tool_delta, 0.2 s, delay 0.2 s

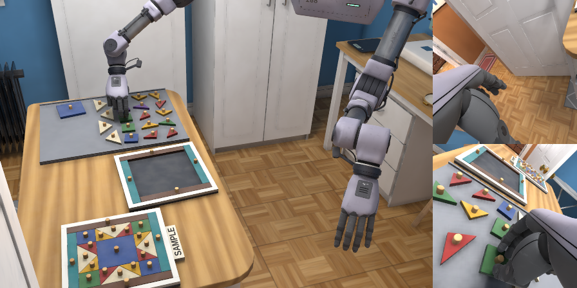R -327 854 1466, 1 100 0, 13 0 -99, 18, tips 15 30 124, 22 64 125, 5 62 126, -11 40 66, -27 38 59. L 328 790 808, 0 100 0, 38 0 92, 96, tips 15 12 123, 26 -105 124, 5 -106 125, -16 -106 122, -40 -102 103. Base. Camera 894, 1 56 83, 100 -1 0

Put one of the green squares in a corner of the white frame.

R500500506500500500487t500506500i500493500m500491500r500500500l500500499 L500500500 B500500500
